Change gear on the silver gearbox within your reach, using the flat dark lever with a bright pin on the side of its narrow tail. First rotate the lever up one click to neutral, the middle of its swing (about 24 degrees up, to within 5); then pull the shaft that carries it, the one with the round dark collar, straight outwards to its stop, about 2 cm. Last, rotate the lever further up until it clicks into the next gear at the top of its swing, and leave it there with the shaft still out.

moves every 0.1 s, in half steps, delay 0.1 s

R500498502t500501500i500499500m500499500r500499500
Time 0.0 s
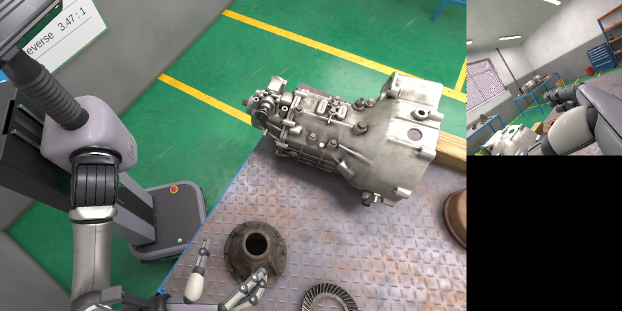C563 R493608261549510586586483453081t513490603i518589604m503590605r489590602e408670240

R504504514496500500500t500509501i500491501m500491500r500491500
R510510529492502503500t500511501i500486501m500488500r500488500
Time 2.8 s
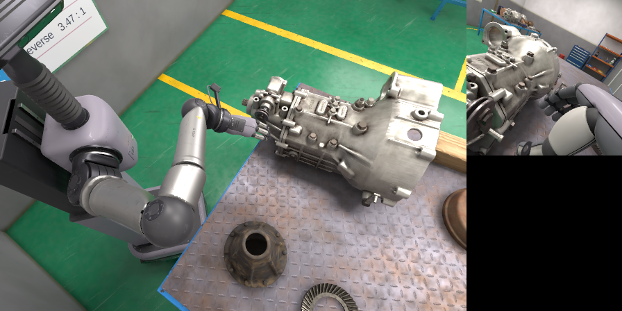C563 R507663355537588530588476460051t513507604i518571605m503571605r490572602e465614277

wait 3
R498496502
hold
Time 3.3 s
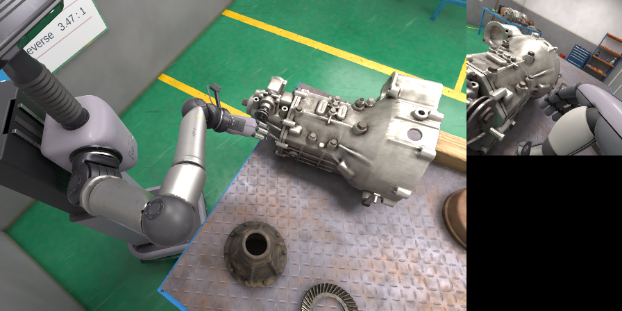C563 R507663355537588530589477460051t513507604i518571605m503571605r490572602e465614278

hold
hold
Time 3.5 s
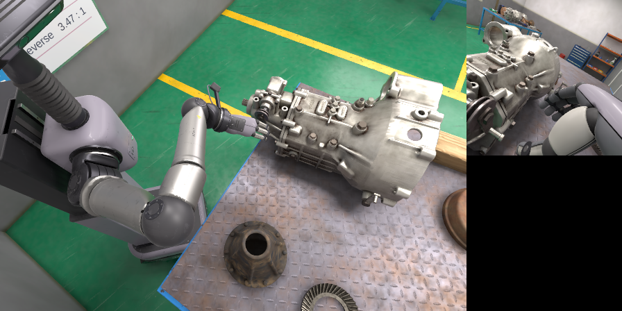C563 R507662355537588530589477460051t513507604i518571605m503571605r490572602e465614278

R499502504t500501500i500499500m500499500r500499500
R503516512t500505500i500494500m500495500r500495500
R511536521
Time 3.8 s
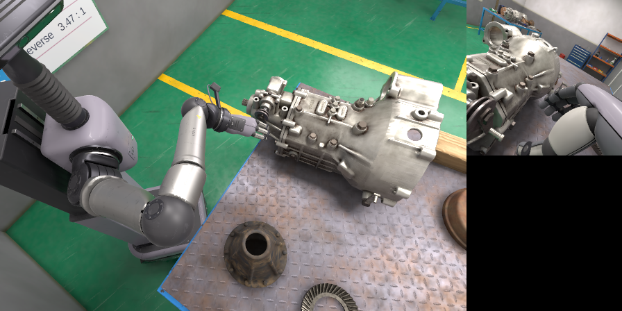C563 R507663356537588530589477460050t513508604i518571605m503570605r490571602e465614278

R518556532500502500500t500505500i500495500m500495500r500495500
R525568537t500504500i500495500m500495500r500495500e532532548
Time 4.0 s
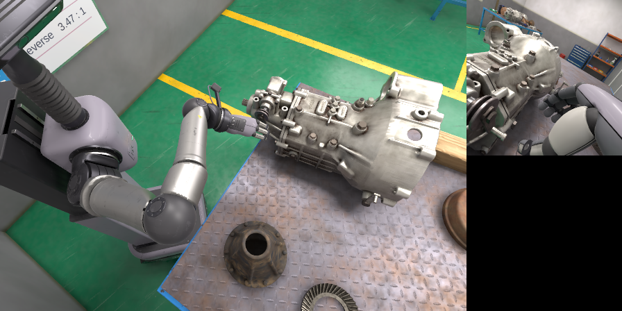C563 R508666357537588530589477460043t513511605i518566605m503567605r490567602e467615281

R527576539t500504500i500495500m500495500r500495500e534540550
R528576535t500504500i500496500m500495500r500495500
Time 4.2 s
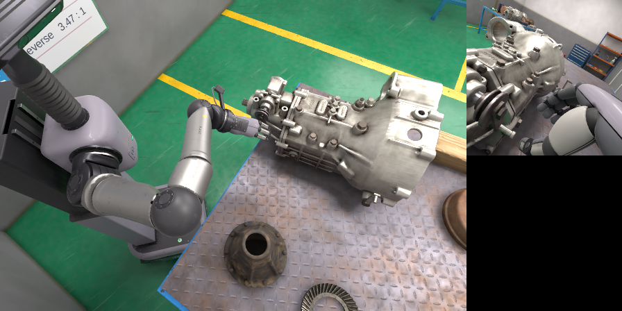C563 R510671360537588530588477459037t513514605i518563605m503564605r490564602e470618285

R526570529t500504500i500496500m500495500r500495500
R521558524t500504500i500496500m500495500r500495500
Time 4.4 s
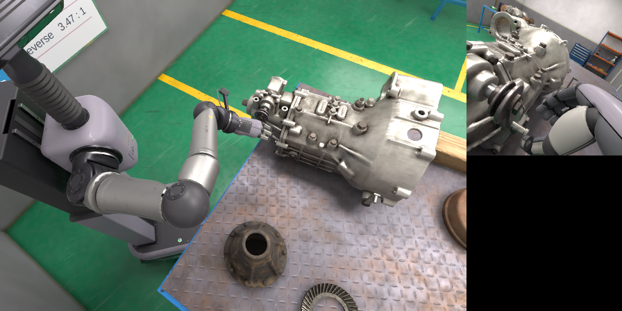C563 R513678363537588530588477459032t513516605i518561605m503561605r490561602e472622289

R516540516t500504500i500496500m500495500r500495500
R509526511t500504500i500496500m500495500r500495500
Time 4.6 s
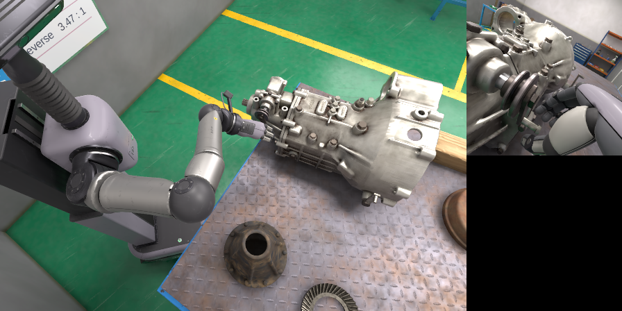C563 R514683365537588530588477459027t513518605i518558605m503557605r490558602e473624291

Rt500505500i500496500m500495500r500495500
Rt500505500i500496500m500495500r500494500
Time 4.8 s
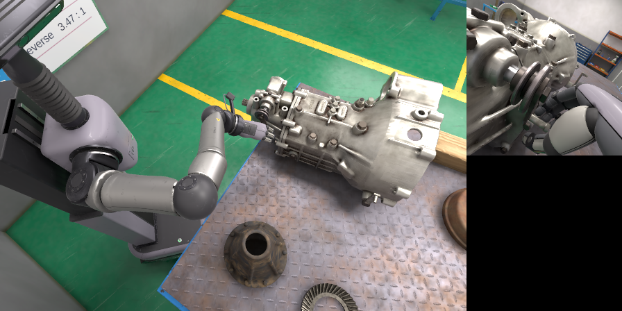C563 R515684365537588530588477459024t513520605i518557605m503555605r490556602e474624292

R500500502t500505500i500496500m500495500r500494500
Rt500505500i500496500m500495500r500494500
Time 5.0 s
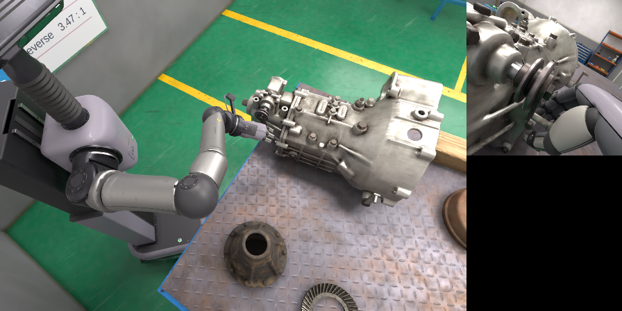C563 R515685365537588530588477459018t513523605i518554605m503552605r490553602e474624292

Rt500505500i500496500m500495500r500494500
Rt500505500i500495500m500495500r500494500
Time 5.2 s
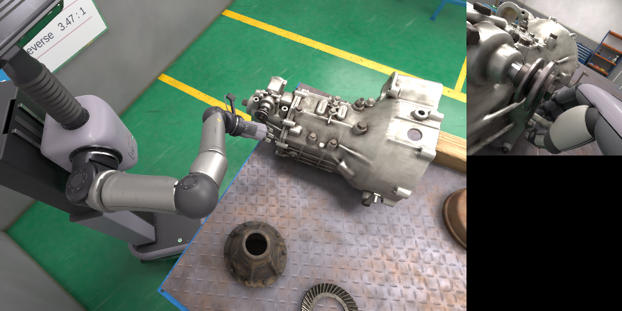C563 R516685365537588530588477459011t513527605i518551605m503548605r490548603e474625292

Rt499505500i500495500m500495500r500495500
Rt499505500i500495500m500496500
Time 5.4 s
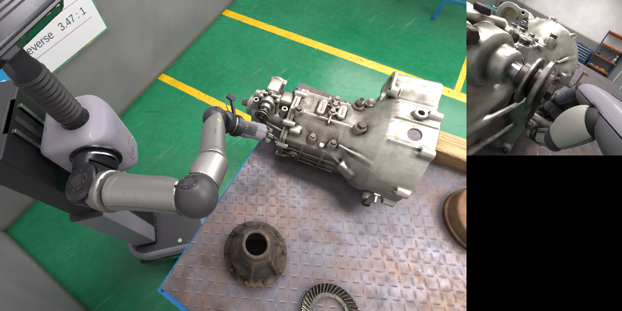C563 R516685365537588530588477459005t513529605i518548605m503545605r490544603e474625292

Rt500505500i500495500
Rt500505500m500499500
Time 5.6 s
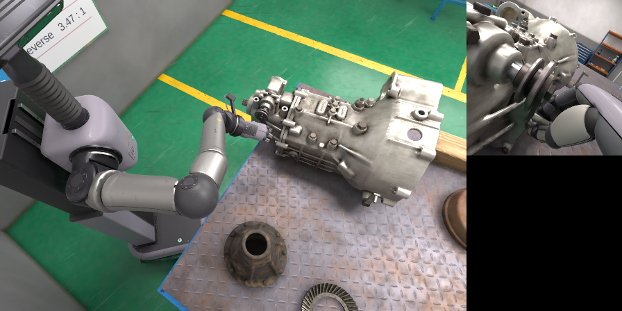C563 R516685365537588530588477459000t512532605i518546605m503543605r490543603e474625292

Rt501511496i500494497m500496498r500497500
Rt503522489i499487493m500493496r500496500
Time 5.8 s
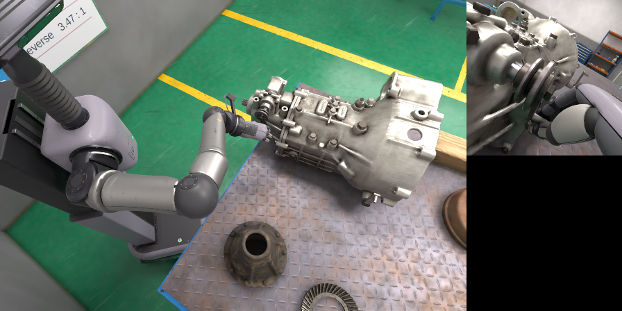C563 R516685365537588530588477459000t512534605i518545606m503542605r490542603e474625292

Rt504528484i498483491m501491495
hold
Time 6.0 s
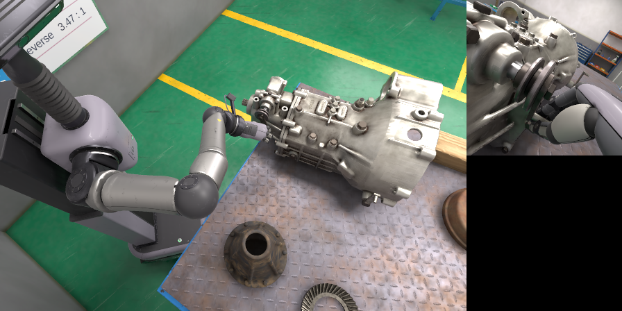C563 R516685365537588530588477459000t513537603i519543605m503539604r489539603e474625292

Rt504527484i497483491m501493496
Rt504530481i497480490m499493496
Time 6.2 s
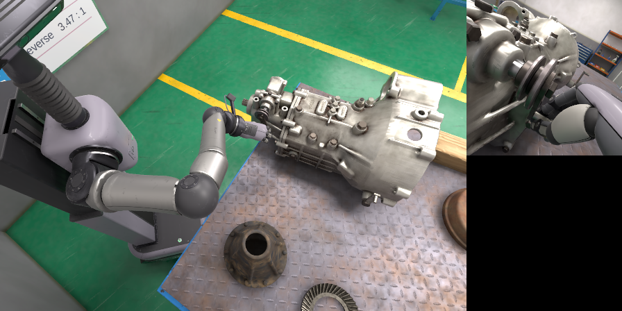C563 R515686365537588530588477459000t514538603i519543605m505538603r490538603e474625292

R502492500500500498500t505533476i497478487m500492495
R508490497t506533477i497477487
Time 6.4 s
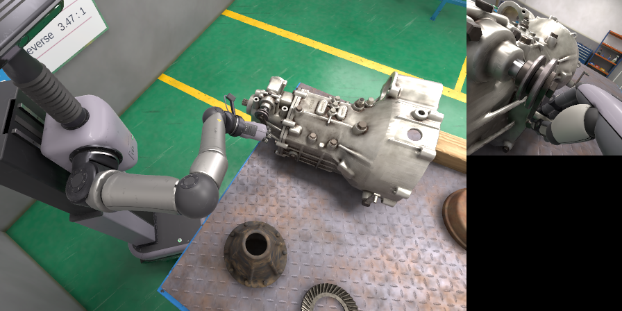C563 R515686366537588530588477459000t513539603i518543605m504537603r490538603e474625292

R513488494498500496500
R519482492497500494500
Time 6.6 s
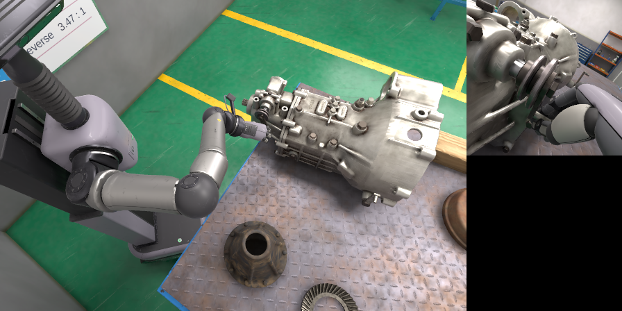C563 R516686366537588530588477459000t512539603i518543605m504536603r490538603e474625292

R523478489497500492500
R527474489499502492500
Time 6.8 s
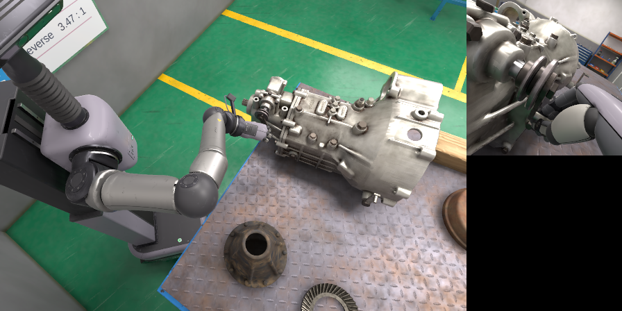C563 R516685365538588529588475460000t512538603i518542605m504536602r490538603e474624292

R523476489499502494500
R513480494t507534476m501493496
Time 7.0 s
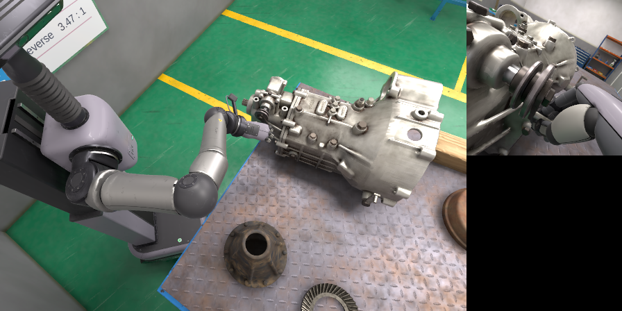C563 R519684364540587528587473460000t512539603i518542605m504536602r490538603e473624292

R508486497500500496500
Rt506532477
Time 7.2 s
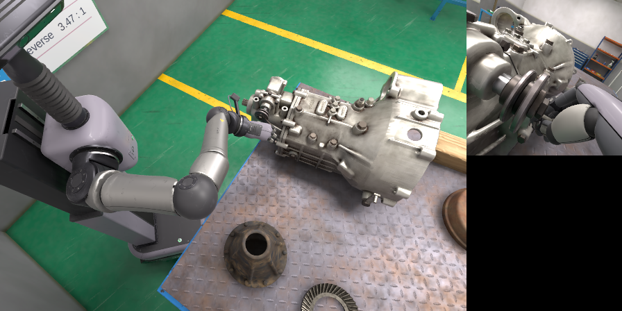C563 R520683364541587528587472459000t512540602i518543605m504536603r490538603e473623291

hold
hold
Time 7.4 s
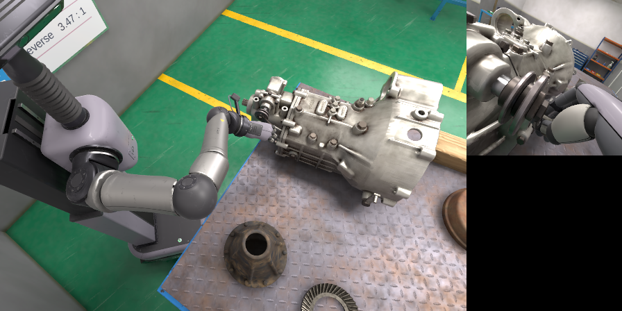C563 R520683364542587528587471460000t512540602i518543605m503536603r490538603e473624291

R495494495500500500500
R493494489
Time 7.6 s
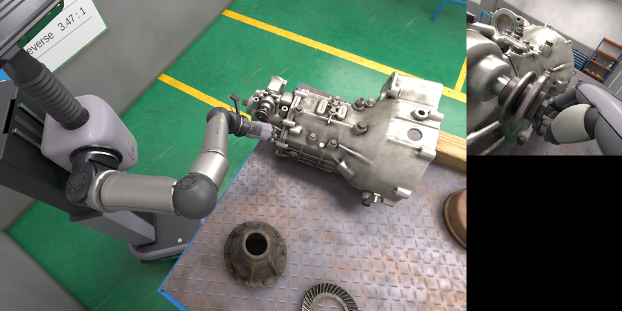C563 R520683364542586528587471460000t512540602i518543605m503536603r490538603e473624291

R488494481
R485494474
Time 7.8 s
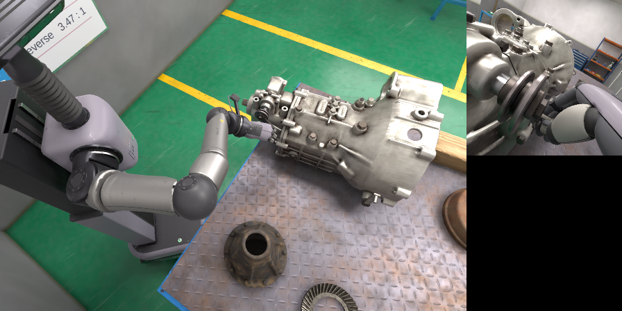C563 R520683363541587528587472460000t512540602i518543605m503536603r490538603e473623290

R482494468
R481494464t506531478i497476486
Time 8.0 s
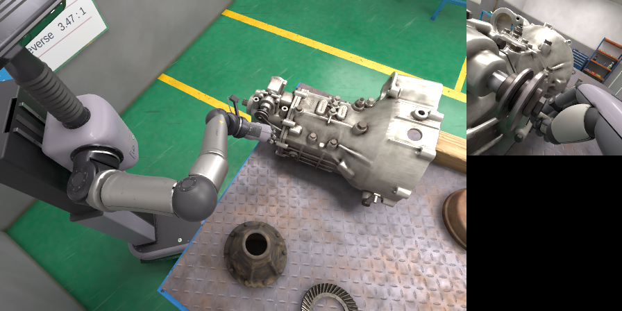C563 R519683361541587528587472460000t512541602i518543605m504536602r490538603e472623288

R484494470
R487494475
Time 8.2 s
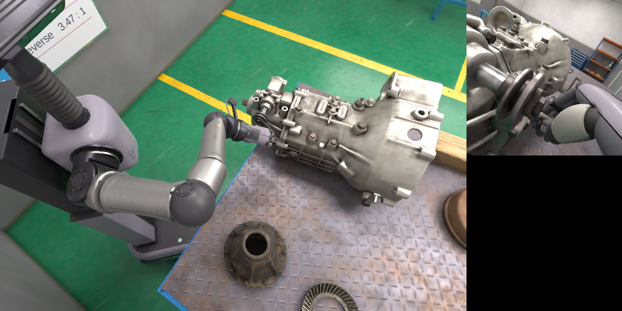C563 R518683359541587528587472460000t512541602i518543605m504535602r490538603e472623286

hold
hold
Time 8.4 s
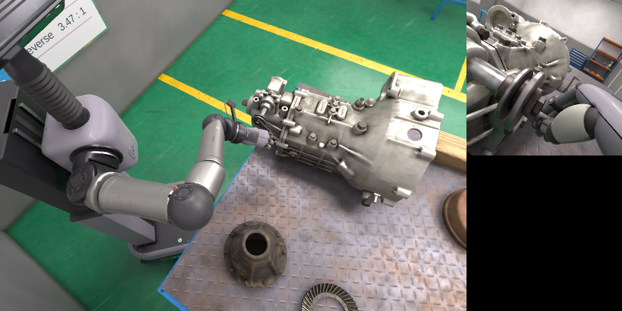C563 R517683358541587528587472460000t513541602i518543605m504535602r490538603e471623285

hold
hold
